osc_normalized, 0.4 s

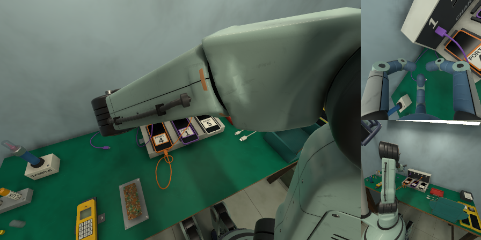R 482 215 172, 71 -2 -70, -70 -6 -71, 22, tips 0 -19 132, 17 10 132, -17 9 132. Base. Camera 65 180 558, 62 -26 -74, -39 -92 0

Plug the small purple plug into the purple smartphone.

[0.002, 0.000, 0.000, 0.000, 0.000, 0.000, 0.68, 0.000, 0.000, 0.000, 0.000, 0.000, 0.000, 0.000, 0.000, 0.000, -0.016, 0.367, 0.000]
